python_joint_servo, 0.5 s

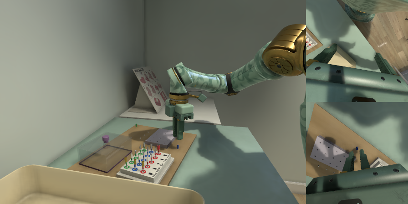R joints -32 57 44 131 115 -128 61, 282 -467 63, 0 0 -100, 0 100 0, 17. L joints 134 13 -81 119 -88 107 -106, 285 1 319, 0 0 -100, 0 100 0, 110. Torso joints 250. Base. Camera 611 65 335, -39 -89 -24, -92 40 0
right.servo_j([-0.559, 0.990, 0.775, 2.283, 2.002, -2.231, 1.062])
right.gripper.move(0.017)
left.servo_j([2.342, 0.224, -1.409, 2.071, -1.542, 1.869, -1.853])
left.gripper.move(0.110)
torso.move(0.250)
base.move(0.000, 0.000, 0.000)

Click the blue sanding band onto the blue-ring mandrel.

right.servo_j([-0.503, 0.931, 0.678, 2.253, 1.894, -2.205, 1.001])
left.servo_j([2.341, 0.224, -1.409, 2.072, -1.543, 1.868, -1.852])
